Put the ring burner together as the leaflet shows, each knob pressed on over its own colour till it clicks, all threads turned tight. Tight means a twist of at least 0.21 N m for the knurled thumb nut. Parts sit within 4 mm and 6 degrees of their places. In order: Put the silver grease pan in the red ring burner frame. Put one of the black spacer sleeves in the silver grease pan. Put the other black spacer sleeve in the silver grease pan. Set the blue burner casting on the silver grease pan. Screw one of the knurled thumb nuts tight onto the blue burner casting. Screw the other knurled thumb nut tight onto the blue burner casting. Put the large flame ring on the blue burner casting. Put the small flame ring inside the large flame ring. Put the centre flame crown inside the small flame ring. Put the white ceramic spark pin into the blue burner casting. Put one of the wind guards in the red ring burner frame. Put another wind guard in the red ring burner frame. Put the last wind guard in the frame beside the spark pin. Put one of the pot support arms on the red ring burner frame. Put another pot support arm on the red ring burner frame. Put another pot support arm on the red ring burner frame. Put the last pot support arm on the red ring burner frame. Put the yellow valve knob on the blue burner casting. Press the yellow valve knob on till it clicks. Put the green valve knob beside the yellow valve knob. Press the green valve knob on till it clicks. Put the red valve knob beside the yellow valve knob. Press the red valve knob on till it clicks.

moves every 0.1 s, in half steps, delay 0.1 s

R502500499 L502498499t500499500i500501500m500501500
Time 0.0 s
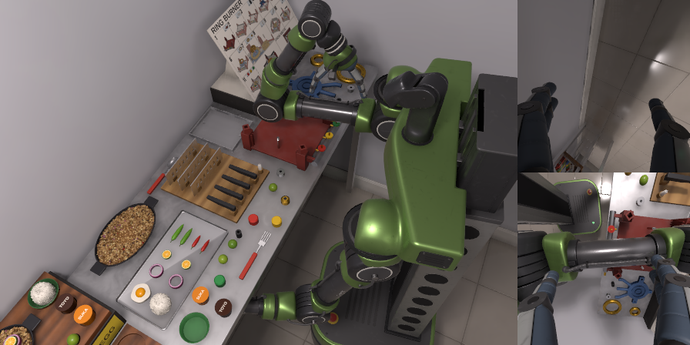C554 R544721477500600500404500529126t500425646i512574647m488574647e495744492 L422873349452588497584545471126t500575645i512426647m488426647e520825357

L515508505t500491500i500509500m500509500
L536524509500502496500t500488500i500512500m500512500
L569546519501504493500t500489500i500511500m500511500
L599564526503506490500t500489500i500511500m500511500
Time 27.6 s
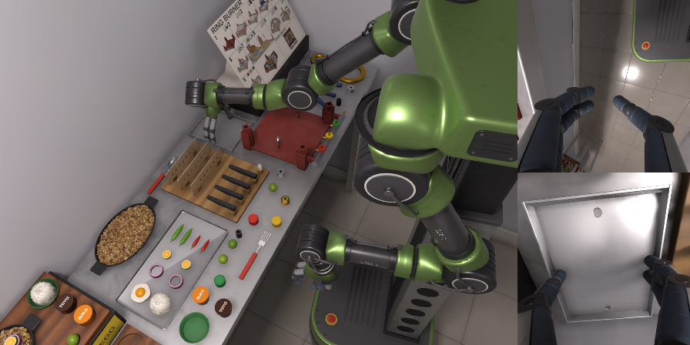C554 R445789509500600500452500412112t500436648i512566648m488566648e519717476 L516799364467593512584535459026t500522645i512479646m488479646e602728343

Rt500489496i500507497m500512496
Rt500487496i500508498m500513496
Rt500486495i500508497m500513495
R504498498t500485495i500509497m500514495
R504486498t500484494
R504464498t500483493i500510496m500515494
R502428499t500482493i500511496m500516494
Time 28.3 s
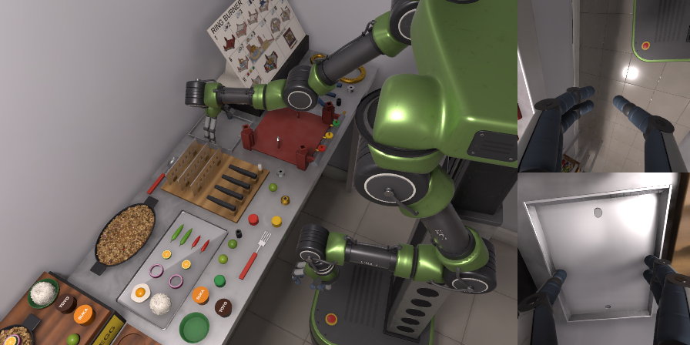C554 R445789509501600500452500412112t500436648i512565648m488566649e519717476 L515799364467593512584535459026t500522645i512479646m488479646e602728343

R502396499t500481492i500512495m500516493
R502376499t500480492i500513495m500517492
R504368498t500479491m500518492
R504366490501490502500t500479491i500515495m500519492
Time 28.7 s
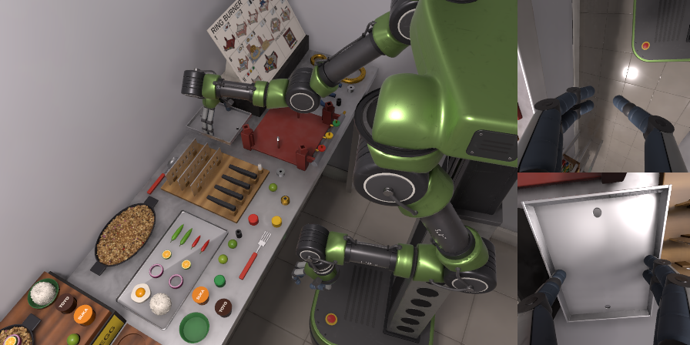C554 R445776509500600500452500412112t500435647i512564648m488565648e521719475 L516799364467593512584535459026t500522645i512479646m488479646e602728343

R508368477502474504500t500478490i500516494m500520492
R525388446501450502500t500477490m500521492
R546414416500428500500t500476490i500517494m500522492
R561448395501410497500t500475489i500518493m500522491
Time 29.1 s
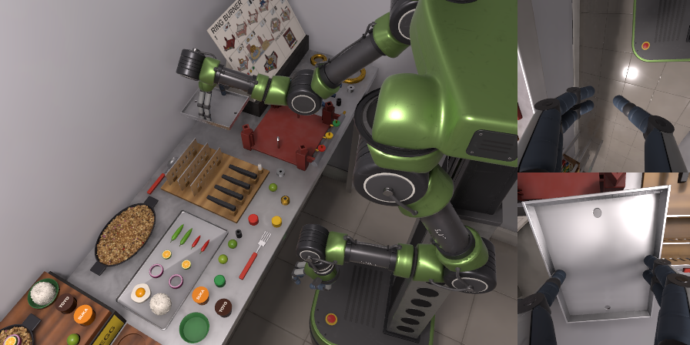C554 R445756506499600500463499407112t500435647i512565648m488565648e522720474 L515799364467594512584535459026t500522645i512479646m488479646e602728343

R565472385501398497500t500474489i500519493m500523490
R564488383501394497500t500474488
R562494384502392499500t500473487i500520492m500524489
R561496384500392500500t500472487i500521492m500525489
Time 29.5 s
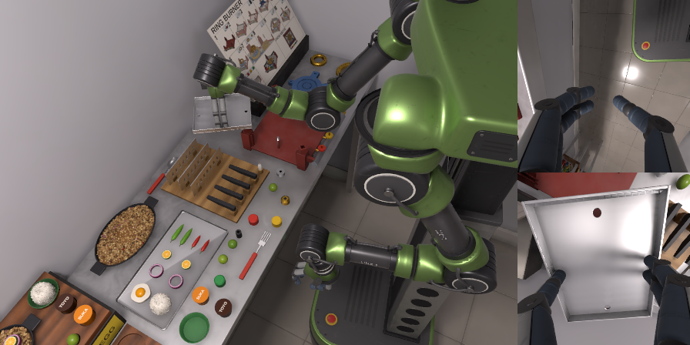C554 R456750487500600500522500402112t500435647i512564648m488565648e539733464 L516799364467593512584535459026t500522645i512479646m488479646e602728343

R561498384500392500500t500471487i500522492m500526489
R561502386500394500500t500470486i500523491m500527488
R559508391500400500500
R545516419498426501500t500468485i500524490m500528488
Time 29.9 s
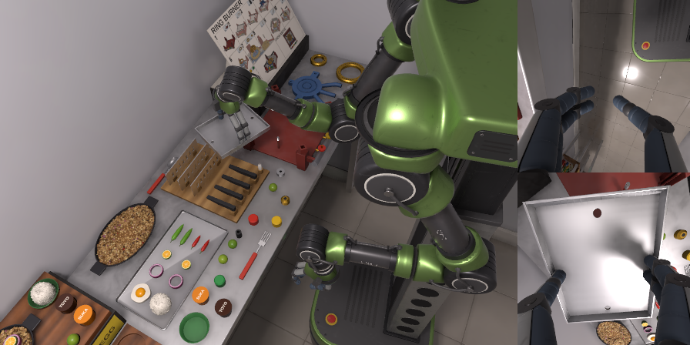C554 R464750471500600500567500426113t500435647i512565648m488565648e550738460 L515799364467593512584535459026t500522645i512479646m488479646e602728343

R526520453498456501500t500468484i500524489m500529487
R513516479498480501500t500467483i500525488
R506508493t500466482i500526488m500530486
Rt500465481m500530485
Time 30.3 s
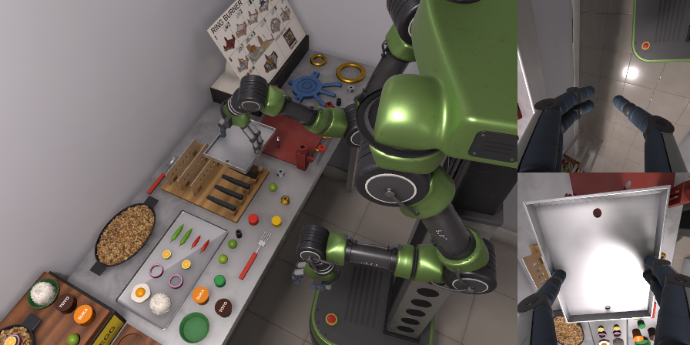C554 R470753460500600500588500452113t500435647i512565648m488565648e559741459 L516799364467593512584535459026t500522645i512479646m488479646e602728343

Rt500465482i500527488m500531485
Ri500528488
Rt500465482i500529487m500532484
Rm500533484
Ri500530486m500533483
Rm500534483 B499498500
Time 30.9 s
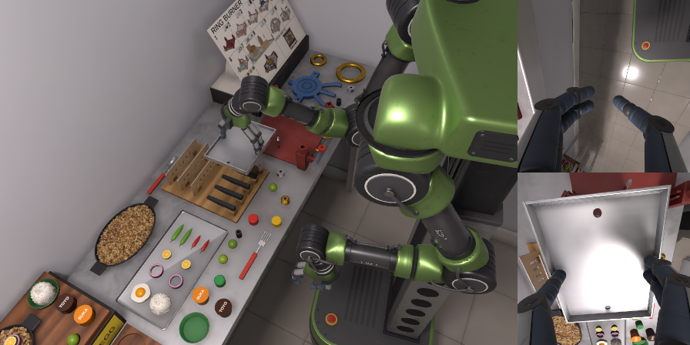C554 R470753460500600500588500453113t500435647i512565648m488565648e559741459 L515799364467593512584535459026t500522645i512479646m488479646e602728343

Ri500531485m500535482 B498497500
B497495500
Ri500532484m500536481 B497494500
B497493500
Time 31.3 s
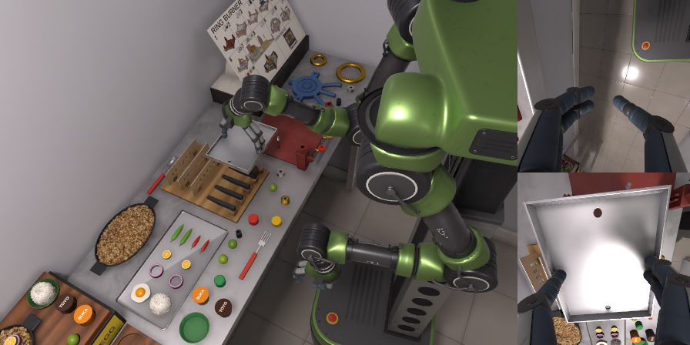C554 R471753462500600500588500453113t500436647i512565648m488566648e561741461 L517799365467593512584535459026t500522645i512479646m488479646e604728344

Ri500533484 B496493500
R500498500i500533483m500536480 B495492500
Ri500533483m500537480 B495492500
Rt500463481i500533483 B495491500
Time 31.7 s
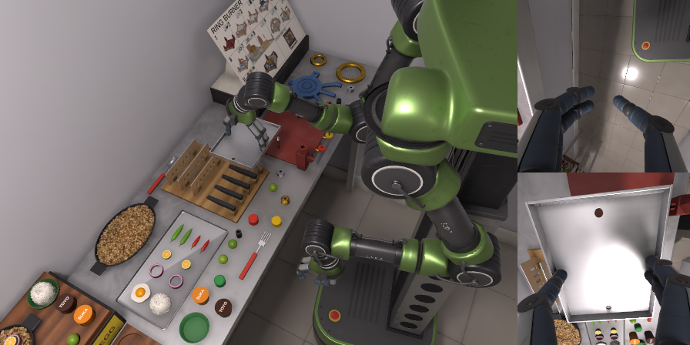C554 R474753464500600500588500453113t500437648i512567647m488567647e564741463 L520799368467593512584535459026t500522645i512479646m488479646e606728347

Ri500533483 B495491500
Rm500536480 B495491500
Ri500533482m500537479 B496492500
Ri500533482 B496492500
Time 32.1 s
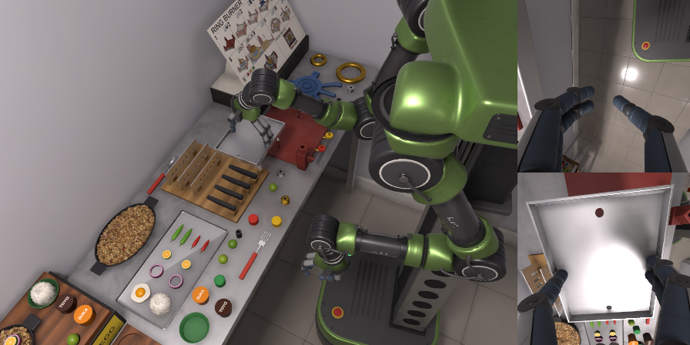C554 R477753467500600500588500453113t500438648i512567647m488568647e566741466 L523799371467593512584535459026t500522645i512479646m488479646e609728349

B496492500
Ri500534482 B496493500
B497494500
B497495500
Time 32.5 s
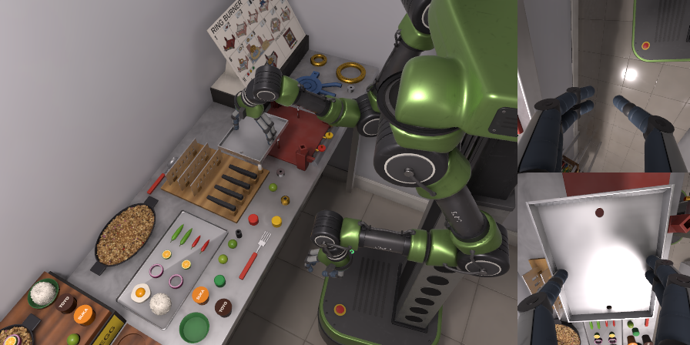C554 R479753470500600500588500453113t500438648i512568647m488568647e569741469 L525799374467593512584535459026t500522645i512479646m488479646e612728352

Rm500537479 B498497500
B499498500
hold
Ri500533481 B496493500
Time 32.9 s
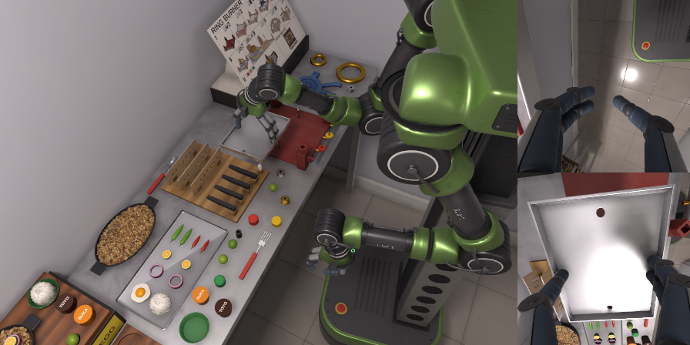C554 R480753471500600500588500453113t500439648i512569647m488569647e570741470 L526799374467593512584535459026t500522645i512479646m488479646e613728353

B490482499
B482468499
B477458500
B474452500
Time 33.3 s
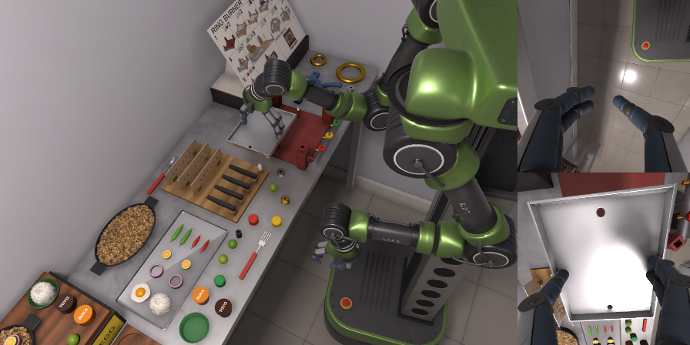C554 R487754478500600500588500453113t500439648i512569647m488569647e576741476 L533799381467594513584535459026t500522645i512479646m488479646e619728359

B474452499
B476457499
B482467500
Ri500532482 B489480500
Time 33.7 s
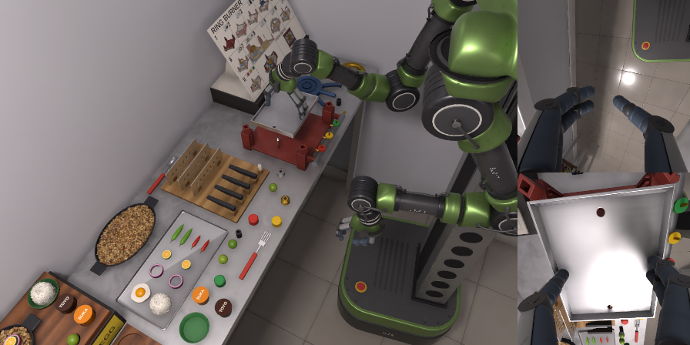C554 R507753497499600499588500452113t500439648i512569647m488569647e596741495 L552798400466593512584536459026t500522645i512479646m488479646e638728378

Rm500535479
hold
hold
hold
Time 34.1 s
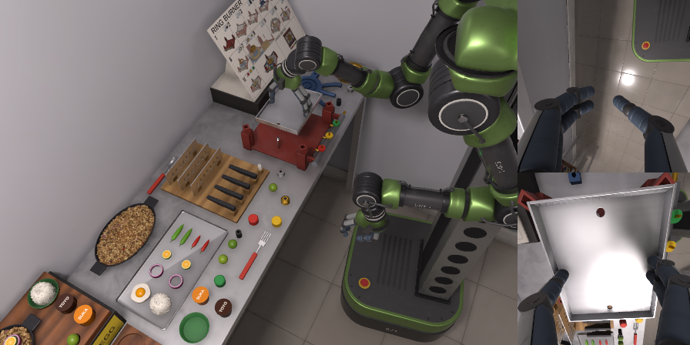C554 R506753496500600500588500452113t500439648i512569646m488569646e597741496 L552799400467594512584535459026t500522645i512479646m488479646e639728379

hold
hold
hold
hold
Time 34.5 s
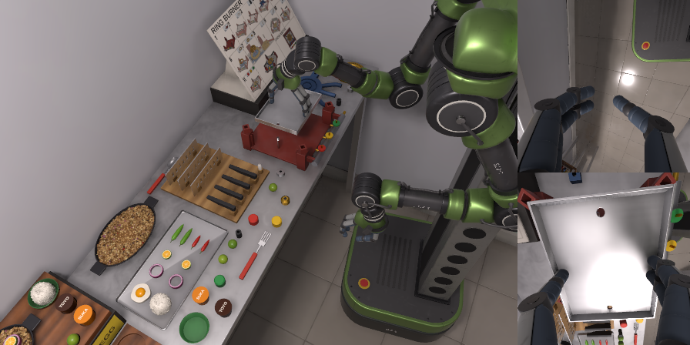C554 R507753497500600500588500452113t500439648i512569646m488569646e597741496 L553799401467593512584535459026t500522645i512479646m488479646e639728379

Ri500532483
Rm500535480
hold
hold
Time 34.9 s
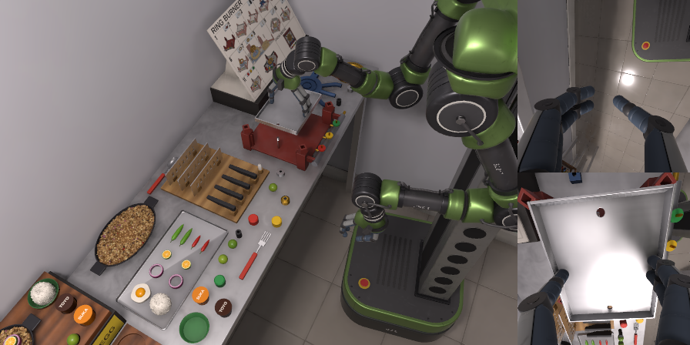C554 R507753497500600500588500452113t500439648i512569646m488569646e597741496 L553799400467593512584535459026t500522645i512479646m488479646e639728379

R502536504
R500572506
R503588507500498500500
R502576506
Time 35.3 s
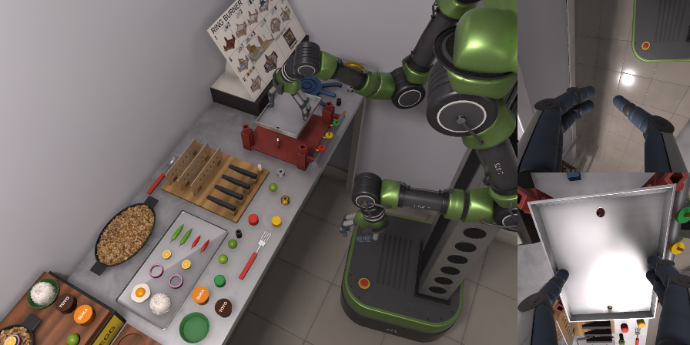C554 R507762498500600500588500453113t500439648i512569647m488569646e600742496 L553799401467593512584535459026t500522645i512479646m488479646e639728379

R503550503
hold
hold
hold
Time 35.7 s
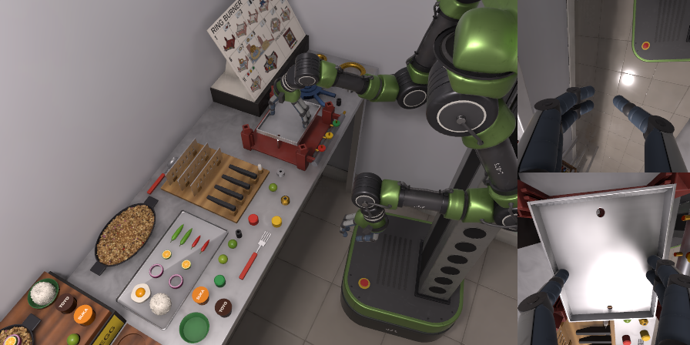C554 R507768498500600500588500453113t500439648i512569647m488569646e603742497 L553799401467593512584535459026t500522645i512479646m488479646e639728379

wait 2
R498496501503502501500
R497494503506504504500m500535480
R497498503m500534481
R499502503503504503500
